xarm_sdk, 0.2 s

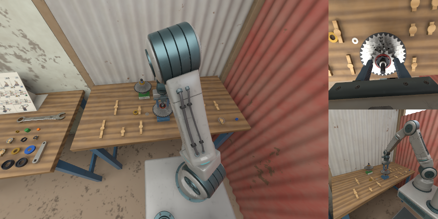R 489 92 143, 0 0 -100, 2 -100 0, 54. Base. Head -7 52. Camera -2 141 732, 61 -7 -79, -12 -99 0
arm.set_servo_cartesian([489.5, 92.1, 143.0, 179.9, -0.1, 0.9])
arm.set_gripper_position(414)
base.move(0.0, 0.0, 0.0)
head.move(-6.8, 52.3)

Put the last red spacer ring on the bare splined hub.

arm.set_servo_cartesian([481.0, 88.3, 169.9, 179.9, -0.1, 0.4])
